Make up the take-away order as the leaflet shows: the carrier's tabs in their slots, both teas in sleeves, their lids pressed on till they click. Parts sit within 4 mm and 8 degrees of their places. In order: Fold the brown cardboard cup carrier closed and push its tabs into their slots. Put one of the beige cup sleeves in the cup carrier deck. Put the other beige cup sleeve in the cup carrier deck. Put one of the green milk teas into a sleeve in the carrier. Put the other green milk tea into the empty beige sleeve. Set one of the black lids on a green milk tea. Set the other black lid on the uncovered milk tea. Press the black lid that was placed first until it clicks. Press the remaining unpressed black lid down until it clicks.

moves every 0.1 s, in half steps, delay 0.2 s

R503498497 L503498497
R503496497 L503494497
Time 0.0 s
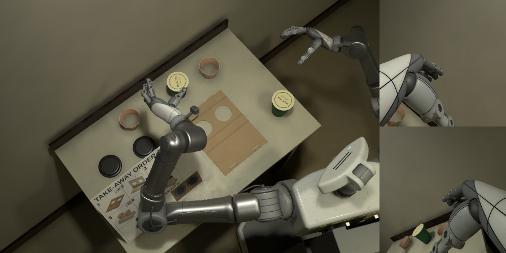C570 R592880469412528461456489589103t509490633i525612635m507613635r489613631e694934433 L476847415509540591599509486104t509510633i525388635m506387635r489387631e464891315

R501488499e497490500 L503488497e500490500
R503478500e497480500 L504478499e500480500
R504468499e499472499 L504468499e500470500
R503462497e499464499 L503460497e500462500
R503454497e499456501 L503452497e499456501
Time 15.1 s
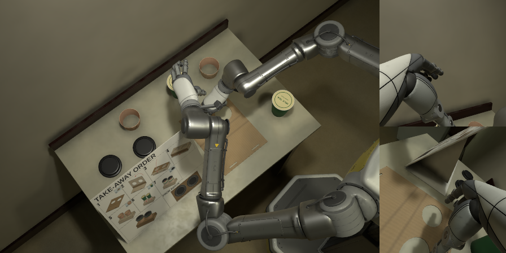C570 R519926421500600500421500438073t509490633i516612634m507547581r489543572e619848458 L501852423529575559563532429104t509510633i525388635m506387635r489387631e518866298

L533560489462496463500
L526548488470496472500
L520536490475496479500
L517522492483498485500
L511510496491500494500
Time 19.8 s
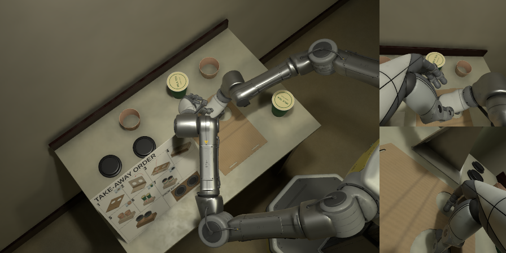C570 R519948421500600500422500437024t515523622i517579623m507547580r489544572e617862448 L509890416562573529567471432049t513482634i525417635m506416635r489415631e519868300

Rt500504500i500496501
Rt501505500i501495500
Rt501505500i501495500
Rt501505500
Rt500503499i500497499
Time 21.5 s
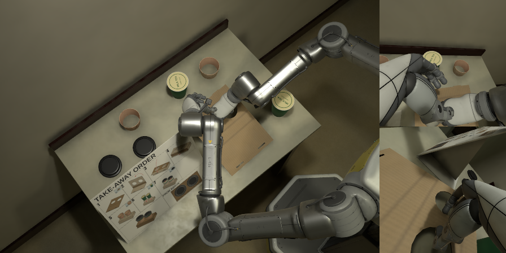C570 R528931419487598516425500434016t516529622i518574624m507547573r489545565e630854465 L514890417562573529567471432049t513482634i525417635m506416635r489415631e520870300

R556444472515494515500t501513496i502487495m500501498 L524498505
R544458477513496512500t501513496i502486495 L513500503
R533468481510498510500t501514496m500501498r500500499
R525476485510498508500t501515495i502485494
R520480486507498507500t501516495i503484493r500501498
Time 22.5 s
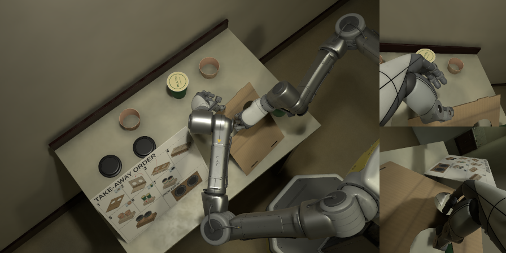C570 R544911410467588533429500430016t516529623i518574624m507548569r489546561e642857471 L520890418562573529567471432049t513482634i525417635m506416635r489415631e520872301

Rt501516495
Rt501516495
R502500500t501516495
Rt501516495
R504500499t501516495
Rt501516495
Rt501516495
Rt501516495 L505500497t500497500i500502500m500502500r500502500
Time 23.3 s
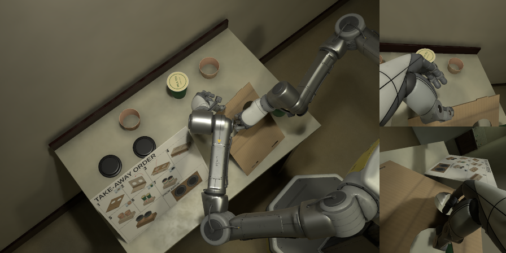C570 R544912410467589533429500430016t516529623i518574624m507548568r489546561e642857471 L520890418562573529567471432049t513482634i525417635m506416635r489415631e521872301

Rt501516495 L510512488t501495500i500505500m500504500r500505500
Rt501516495 L516522480t501495500m500504500r500505500
Rt501516495 L520524478500498498500t501496500i500505500m500504500r500505500
Rt501516495 L520520480t501497500i500504500m500504500r500505500
Rt501516495 L521520483t500497500i500504500m500504500r500505500
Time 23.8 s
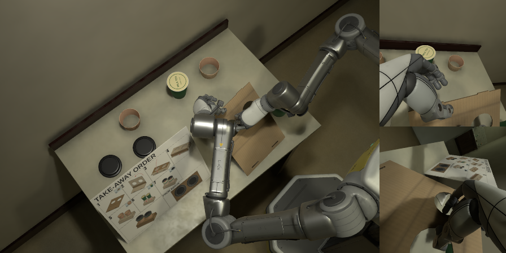C570 R545912410467589533429500430016t516529623i518574624m507548568r489546561e642857471 L523894415562573529567470432039t514476634i525422635m506421635r489421631e522874297

Rt501516495 L518518486t500497500i500504500m500504500r500505500
Rt501516495 L511508494t501497500i500504500m500504500r500505500
Rt501516495 Lt501496500i500504500m500504500r500505500
Rt501516495 Li500504500m500504500r500505500
Rt501516495 Lt501496500i500504500m500504500r500505500
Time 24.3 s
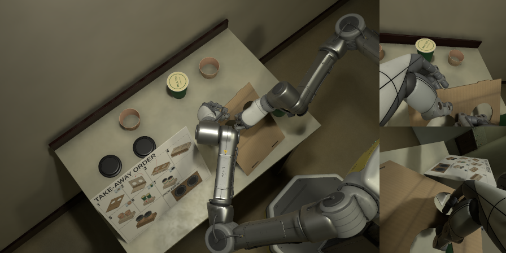C570 R545912410467589533429500430016t516529623i518574624m507548568r489546561e642857471 L526898412562573530567470432029t515472634i525428635m506427635r489428631e524877294

Rt501516495 Lt501496500i500505500m500504500r500505500
Rt501516495 Li500505500m500504500r500505500
Rt501516495 Lt501496500i500505500m500504500r500505500
Rt501516495 Li500505500m500504500r500505500
Rt501516495 Lt501496500i500500499m500504500r500505500
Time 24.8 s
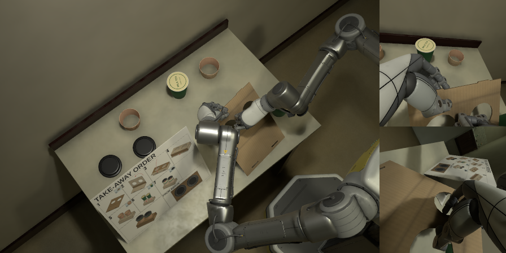C570 R544912410467589533429500430016t516529623i518574624m507548568r489546561e642857471 L526898412562573529567470432017t516467634i525435636m506433635r489436631e524877294

Rt501516495 Lt501496500i500499499m500505500r500505500
Rt501516495 Li500499500m500505500r500504500
Rt502516495 Lt501496500i500499500m500505500
Rt502516495 Li500499500m500505500
R502498500502500500500t502516495 Lt501496500i500499500
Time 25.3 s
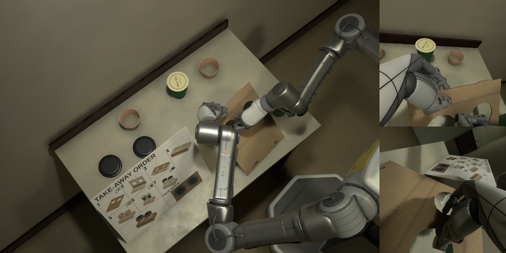C570 R544912410467589533429500430016t516529623i518574624m507548568r489546561e642857471 L526898412562573529567470432007t517461634i525435635m506441635r489444632e524877294

Rt502516495 Lm500501500
Rt502516495i502484494 Lt500499500m500501499
Rt502516495 Lt501484494i499509497m500506497
Rt502517495 Lt503470485i498517493m499511494
Rt501511497i502490497 Lt505464480i497521491m499514493
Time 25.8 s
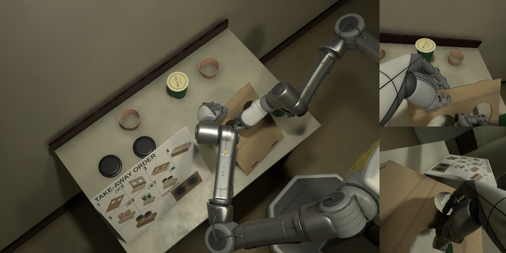C570 R544912410467588534429501430016t516529623i517574624m507548568r489546561e642857471 L526898412562573529567470432003t517458634i525435635m506443636r489444632e524877294

Rt500502499i500497499 Lt504466480
Rt500499500i500500499 Lt504467481m500514492
Rt500498500i500501500 Lt504467482
Lt503468482m499515492
Rt500498500i500502500m500500501r500500501 Lt503468482
Rt499494500i499505500m500499506r500498505 Lt503467482
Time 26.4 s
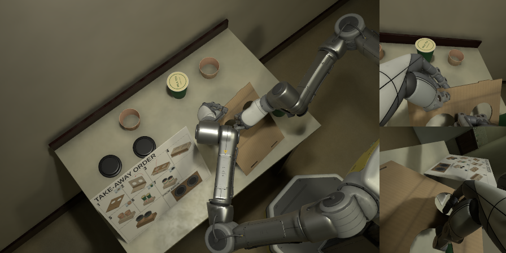C570 R544912410468588534429501430017t516528623i517575623m507548568r489546561e641857471 L526898412562573529567470433000t518453632i525437634m506444635r489444632e524877294

Rt499492499i499508500m500498508r500499506 Lt503467481
Rt498490502i499510504m500499508r500499506 Lt503467482m496515491
Rt498491505i500510508m500500506r500499505 Lt504467482
Rt497490509i500510510r500498504 Lt504468482
Rt497490509i500510507m500500502 Lt503468482
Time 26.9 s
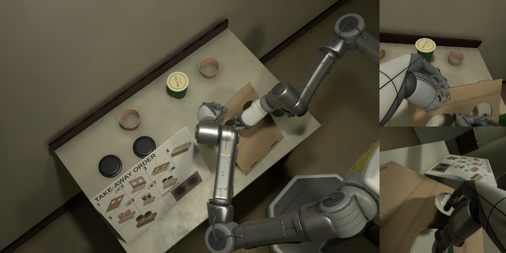C570 R544912410468588534429501430029t514519623i516584625m507547576r489545567e641857471 L526898412562573529567470433000t518453632i525437634m508443636r489444632e524877294

Ri500505503 Lt503468482
Lt503468482
Rt500499500i500499500 Lt503468483
Lt503468483i496520491
Lt502468482
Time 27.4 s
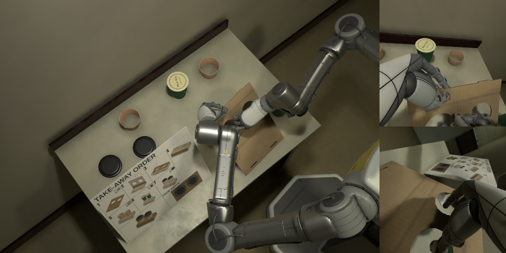C570 R544912410468588534429501430049t511506634i516597635m507547580r489543571e641857471 L526898412562573529567470433000t518453632i525437635m504444635r489445631e524877294

Lt502469482m502515491
Lt502469482i500522490m502515491
Lt501469483
Lt501469483m501516491
L504498501t501468483i495519491r500507497
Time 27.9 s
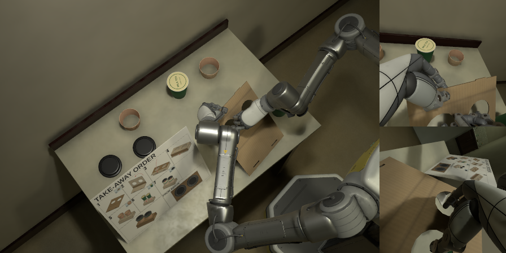C570 R544912410468588534429501430049t511506634i516596635m507547580r489543571e641857471 L526898412562573529567470432000t518453632i526438634m504444635r489445631e524877294

R507494496 L504500501500500502500t501468482
R518478486 L502502502503500505500t501468482
R526466478496504501500 L502504502508500509500t501468483i495520491r500504498
R532470479490512502500 L501506504513500514500t501468483
R533482483484520503500 L499510506518500517500t501468483
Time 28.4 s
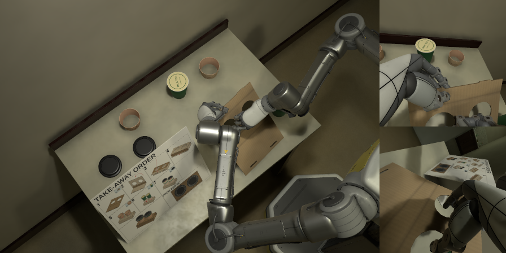C570 R546910408468588534429501430049t511506634i516596635m507547580r489543571e642857471 L526898412561573530568471432000t518453632i526438634m507444636r489446631e524877294

R531496490482526504500 L497516507521500522500t501469483i497521490
R528504496480530504500 L497520507526500525500t501469483i497522489
R526510497478530504500e536556486 L497524507528500527500t500469483r500502499
R524510497479530506500e538554484 L499526506528500527500t500469483
R524510497481530506500 L499526504526500527500t500470483i495523489
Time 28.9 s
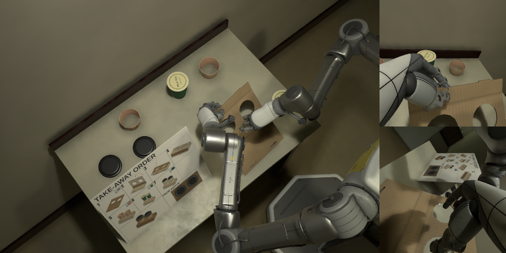C570 R554907404471592525415488449049t511506634i516596635m507547580r489543571e650869469 L524903415546577544571498429000t518453632i526437635m507444636r489447631e533888288

R524510497478528504500 L499528504526500527500t500470483
R524512499478528504500 L499532504528500527500t500470484
R524512499480530504500 L500534502528500527500t500470484
R526510497480530504500 L502536502528498529500t500470484
R526510497481530506500 L502538502530498528500t500470484r500501500
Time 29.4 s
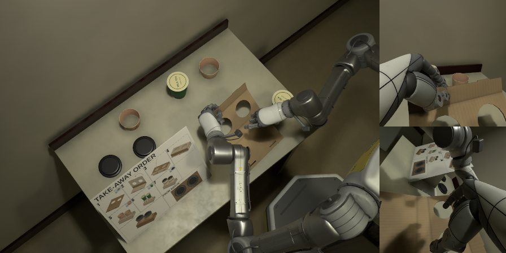C570 R560910403472595515406477475049t511506634i516596635m507547580r489543571e659882464 L522910417530574561567528432000t518453632i523436635m506444636r488448630e545898285

R524510499479530506500 L502540502530500528500t499470484
R524510499478528504500 L502540500528500529500t499470484m499517490r501500500
R524512499480528504500 L502536500528498525500t499470484r500498500
R524512497480530504500e535540460 L504530497525498523500t499471484r500499500
R526510497480530504500e534538458 L505526497523500522500t498471485m500516490r500503499
